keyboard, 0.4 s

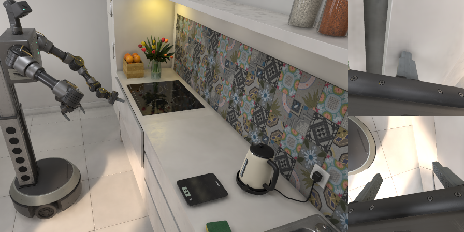R -652 966 1616, 28 91 29, 87 -37 33, 110. L -396 1061 2067, 84 47 28, -44 88 -17, 0. Base. Camera 1323, 3 50 87, 100 -6 0

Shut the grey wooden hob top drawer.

L> d8 w3
